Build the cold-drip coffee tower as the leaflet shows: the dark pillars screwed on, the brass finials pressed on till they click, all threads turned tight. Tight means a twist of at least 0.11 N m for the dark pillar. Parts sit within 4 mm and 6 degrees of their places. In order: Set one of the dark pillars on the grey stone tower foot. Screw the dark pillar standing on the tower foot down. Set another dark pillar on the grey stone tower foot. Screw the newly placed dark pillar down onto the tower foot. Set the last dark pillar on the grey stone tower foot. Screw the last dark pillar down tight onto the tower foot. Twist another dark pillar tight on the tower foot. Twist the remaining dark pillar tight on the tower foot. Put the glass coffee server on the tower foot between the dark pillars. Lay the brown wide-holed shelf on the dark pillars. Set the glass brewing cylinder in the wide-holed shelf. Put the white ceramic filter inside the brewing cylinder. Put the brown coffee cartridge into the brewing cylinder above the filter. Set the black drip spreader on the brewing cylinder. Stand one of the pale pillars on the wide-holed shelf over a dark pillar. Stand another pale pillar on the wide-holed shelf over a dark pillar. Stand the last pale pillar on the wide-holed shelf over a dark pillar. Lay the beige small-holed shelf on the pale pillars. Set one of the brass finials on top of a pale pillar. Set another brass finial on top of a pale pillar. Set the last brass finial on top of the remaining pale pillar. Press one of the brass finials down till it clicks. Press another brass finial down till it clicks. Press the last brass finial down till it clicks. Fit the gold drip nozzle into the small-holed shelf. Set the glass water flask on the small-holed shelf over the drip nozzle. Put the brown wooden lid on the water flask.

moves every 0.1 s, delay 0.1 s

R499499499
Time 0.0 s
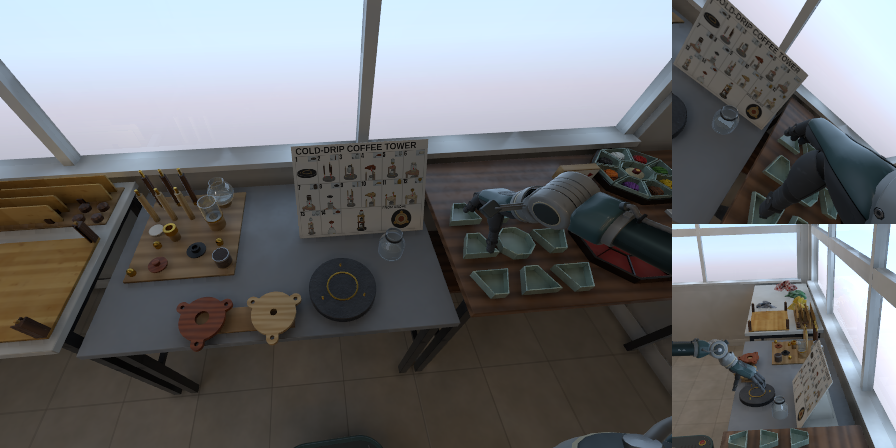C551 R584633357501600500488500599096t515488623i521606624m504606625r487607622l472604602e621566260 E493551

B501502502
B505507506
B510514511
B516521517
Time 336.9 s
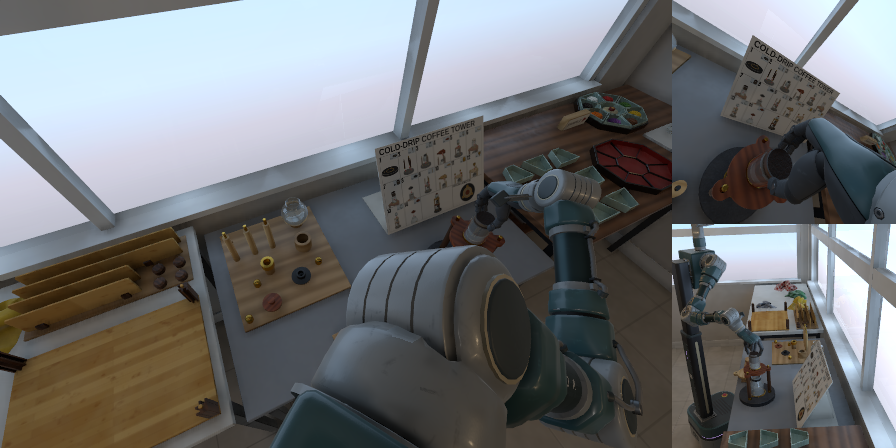C553 R594642366499600500489500599042t515517624i523574625m506573625r490543556l478542551e579610264 E439553

hold
Rt500508499i500496499m500497499
Rt501500500i500499500m500499500
Rt500499500i500501500m500501500
Rt500499500i500502500m500502500
Rt500499500i500503500m500503500
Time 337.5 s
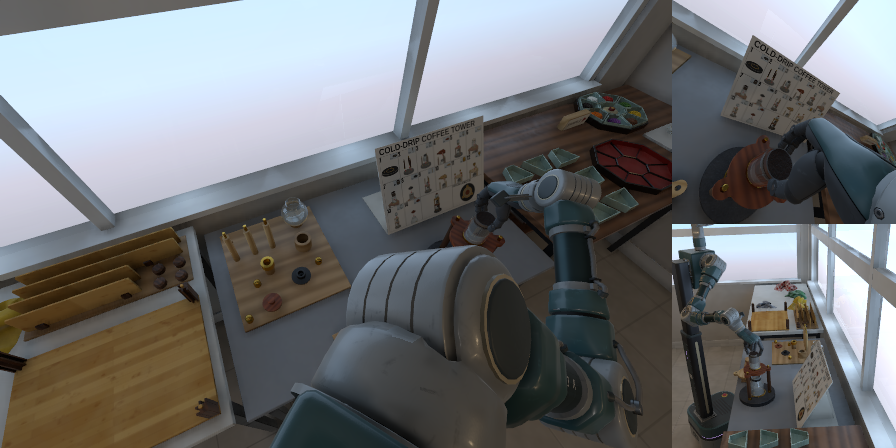C553 R594642366499600500489500599045t515515625i523575625m506574625r490543556l478542551e579610264 E439553

Rt500498500i500503500m500503500
Rt500495500i500506500m500508500r500499504l501498502
Rt500496500r500499503l500499503
Rt500498500m500505500r500498507l501498506
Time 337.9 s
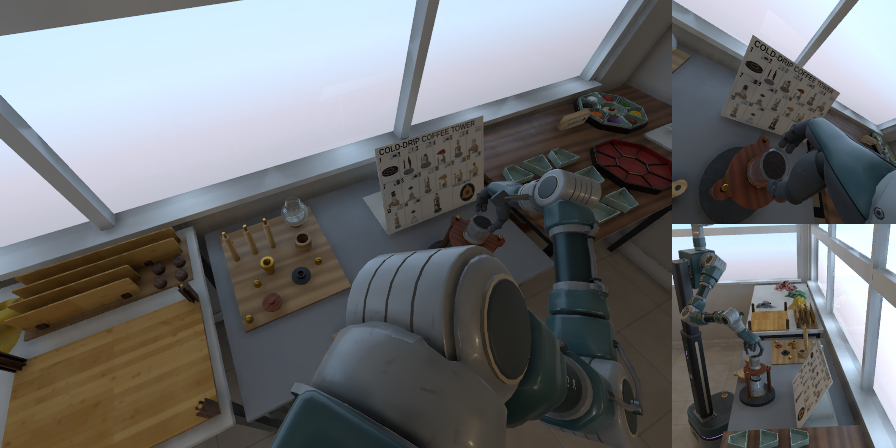C553 R594642366499600500489500599051t515513625i523579625m506578625r490543556l478542551e579610264 E439553

Rm500501500r500499504l500499503
R497495500l501498504
R495488499r500500502l500499503
R483488499r500500502
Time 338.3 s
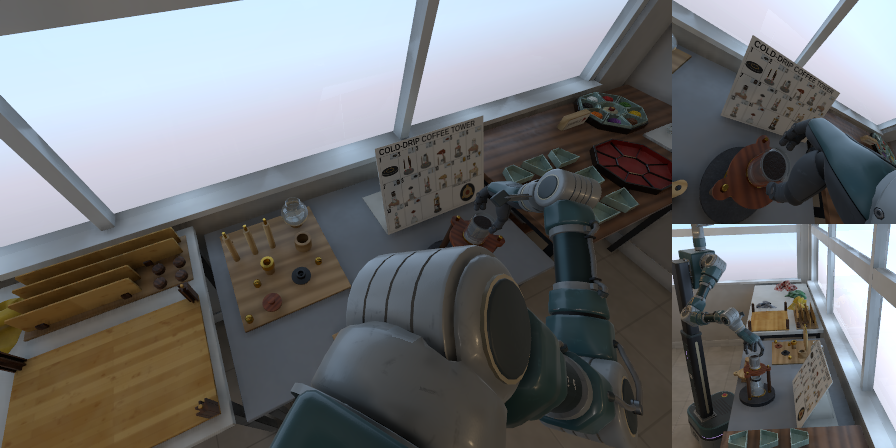C553 R594642366499600499489500599057t515511625i523582625m506583625r490541562l478540556e579610264 E439553

R465495497r500500502
R451504496r500500502l501500501
R446510496
R445515496
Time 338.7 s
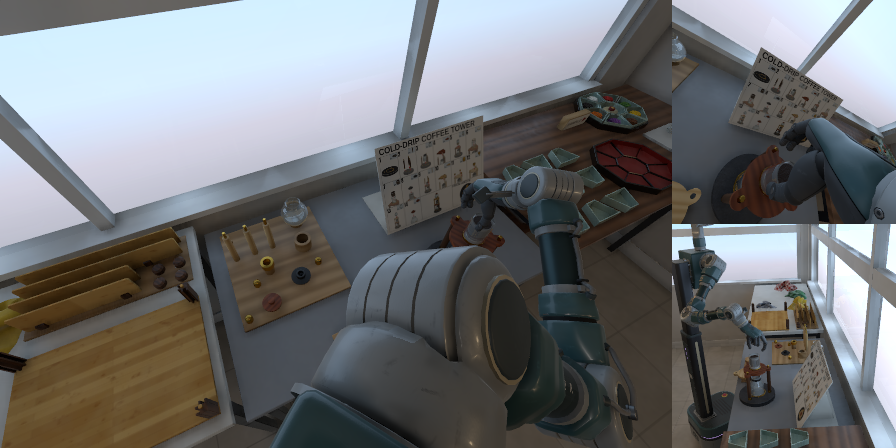C553 R579640365499600500490500599057t515511625i523582625m506583625r490541565l479539559e575614261 E439553

R445517496
R446519496
R446519496e473520500
R446520496e471520500
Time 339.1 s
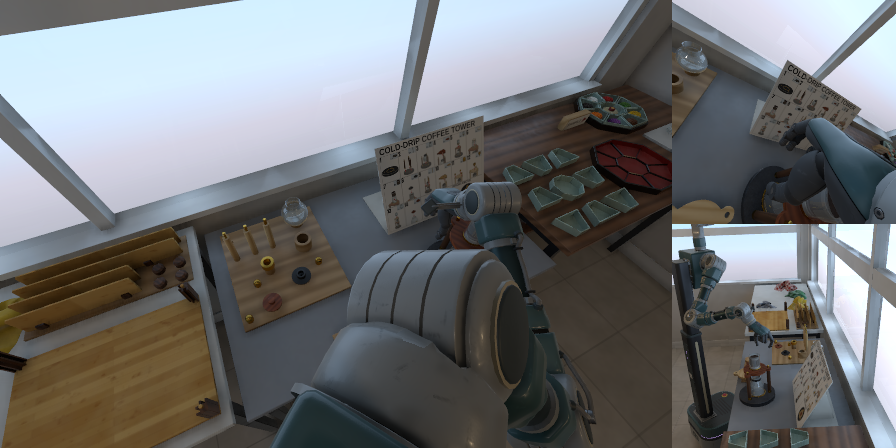C553 R560647364499600500490500599057t515511625i523582625m506583625r490541565l479539559e569619260 E439553

R446520496e470518500
R447520496e470517500
R447521496501499499500e472515500
R447521496e485508503
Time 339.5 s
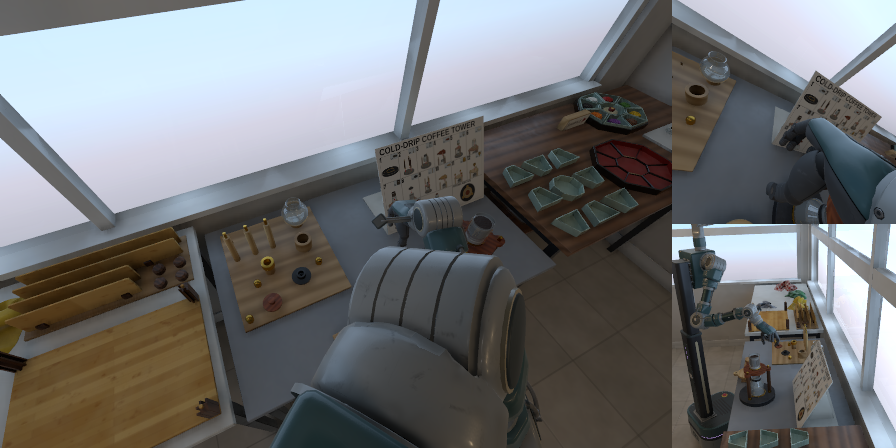C553 R538656362499600500490500599057t515511625i523582625m506583625r490541565l479539559e556627259 E439553

R448521496e499501508
R449522496e506498514
R449523496e506499519
R449522496500500500500e503500524
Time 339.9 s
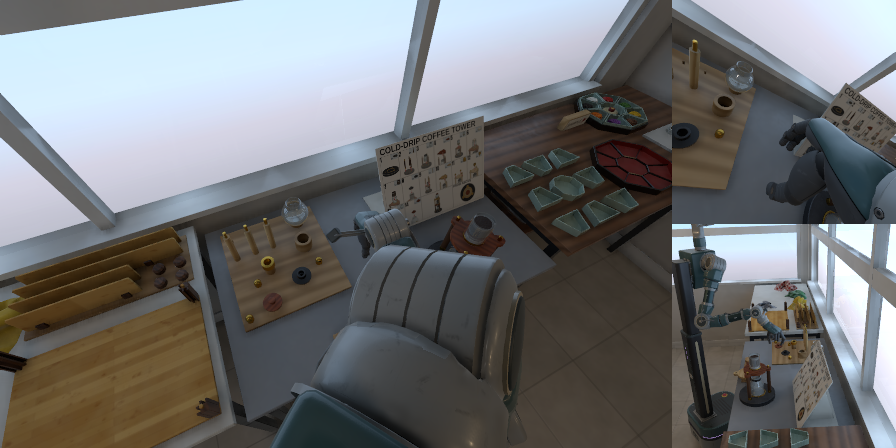C553 R516665361500600501489499599057t515511625i523582625m506583625r490541565l479539559e553629262 E439553

R449522495e500501528
R449523495e494502529
R450525495500500500500e480507521
R452526496e475509518
